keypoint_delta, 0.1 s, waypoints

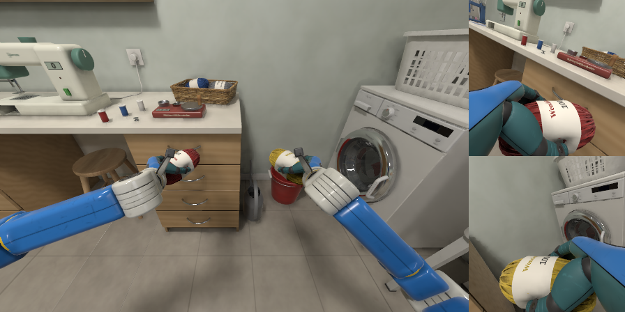R 181 334 430, -46 54 71, 84 0 55, 57, tips 14 10 124, 21 81 125, 4 83 125. L -181 334 428, 46 53 71, 84 0 -54, 55, tips 15 -10 124, 22 -81 125, 4 -80 126. Base. Head 0 34. Camera 1080, 0 57 82, 100 0 0

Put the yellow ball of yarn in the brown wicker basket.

R501489500510500507485499493t502511499i500493499m500495499 L499489501490501505514501491t501488499i500507499m501505499 B500500500 E498500
